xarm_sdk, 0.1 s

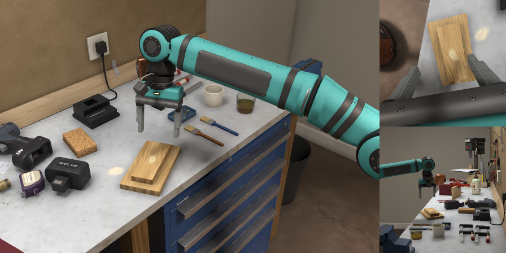R 889 273 141, -10 18 -98, 89 46 0, 86. Camera 256 836 726, 56 -61 -56, -73 -68 1
arm.set_servo_cartesian([889.1, 272.7, 140.9, -179.9, -11.9, 117.7])
arm.set_gripper_position(667)

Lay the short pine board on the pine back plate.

finish()
